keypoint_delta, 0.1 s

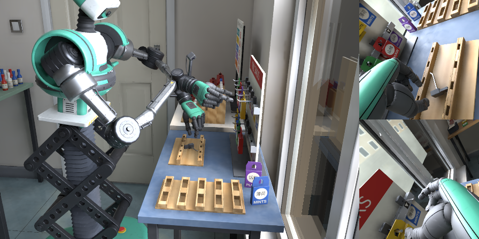R 176 313 1131, 96 25 -10, -11 1 -99, 42, tips 15 8 125, 15 85 126, 6 44 74, -10 40 66, -21 39 60. L 57 522 1295, 8 100 -3, -58 7 81, 14, tips 15 -26 125, 15 -67 125, 6 -43 75, -10 -40 66, -21 -39 60. Base. Camera 583, 0 33 94, 100 0 0

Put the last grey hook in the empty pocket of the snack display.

Rt500500500i500501500m500500500l500500500 L499517487496498526495504514t499500499i500500500m499500500l500500500 B500500500
